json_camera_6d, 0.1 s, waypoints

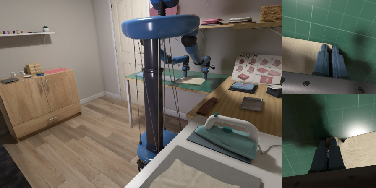R 745 -180 1932, 4 94 33, -61 29 -74, 9. L 549 -222 2072, 4 94 33, 61 -29 74, 10. Base. Camera 1380, -6 -93 -36
{"right": {"position": [0.745, -0.180, 1.932], "rotation": [0.795, 0.173, -0.582, -0.606, 0.286, -0.742], "gripper": 0.009}, "left": {"position": [0.549, -0.222, 2.072], "rotation": [-0.793, -0.176, 0.583, 0.608, -0.286, 0.740], "gripper": 0.010}, "base": [0.000, 0.000, 0.000]}

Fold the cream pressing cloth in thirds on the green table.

{"right": {"position": [0.745, -0.177, 1.933], "rotation": [0.794, 0.177, -0.582, -0.607, 0.284, -0.742], "gripper": 0.008}, "left": {"position": [0.548, -0.219, 2.073], "rotation": [-0.793, -0.179, 0.583, 0.609, -0.285, 0.740], "gripper": 0.005}, "base": [0.000, 0.000, 0.000]}
